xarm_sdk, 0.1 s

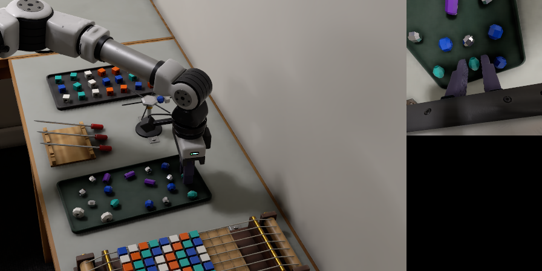R 795 -144 20, 1 0 -100, 30 96 0, 22. Base. Camera 279 -969 930, 43 64 -64, 86 -50 7
arm.set_servo_cartesian([794.6, -143.8, 19.5, -179.9, 0.6, 162.8])
arm.set_gripper_position(171)
base.move(0.0, 0.0, 0.0)

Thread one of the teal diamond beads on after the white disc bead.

arm.set_servo_cartesian([794.6, -143.8, 18.5, -180.0, 0.6, 162.8])
arm.set_gripper_position(1)
base.move(0.0, -0.1, 0.0)
